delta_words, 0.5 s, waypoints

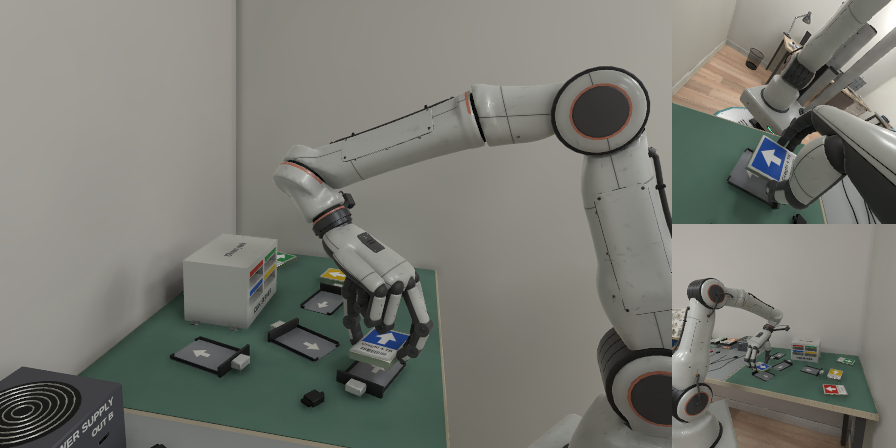R 95 379 681, 5 100 -5, 85 -7 -52, 65, tips 21 23 177, 34 109 178, 9 110 178, -14 61 79, -31 59 72. Base. Camera 1251, 2 27 96, 100 -6 0

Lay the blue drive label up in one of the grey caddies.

R left 6 down 35 away 13 tipnear 1 tipright 2 close 15t501512498i500496499m500493499r500500500l501500500 B500500500
